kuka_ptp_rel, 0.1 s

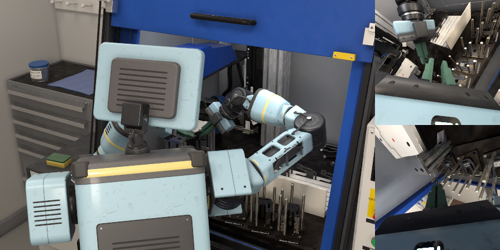R joints -29 116 60 103 -44 56 -108, 511 -251 247, 24 67 -70, -63 -44 -64, 2. L joints 90 -10 -43 100 55 -86 -37, 437 -197 293, 23 -79 -57, -77 21 -61, 19. Torso joints 445. Base. Camera -1259 38 1083, 91 -12 -41, -14 -99 -2

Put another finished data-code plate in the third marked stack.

R: PTP_REL {A1 -0.14, A2 0.20, A3 0.13, A4 -0.01, A5 0.41, A6 0.00, A7 -0.38}
R: GRIP(0.5)
